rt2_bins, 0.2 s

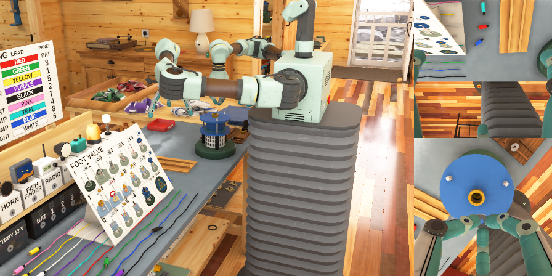R 430 -198 1034, 1 0 -100, -100 -8 -1, 10, tips 0 -13 144, 11 6 144, -12 6 144. L 512 136 1083, 0 0 -100, 48 -88 0, 142, tips 0 88 144, 76 -44 143, -76 -44 143. Base. Camera -229 1597 1601, 35 -86 -36, -93 -37 -1

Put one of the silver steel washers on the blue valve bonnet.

0 124 146 114 128 128 128 255 128 128 128 128 128 128 128 128 128 128 128 128 128 128 128 0 128 128 128 128 128 128 128 128 128 128 128 128
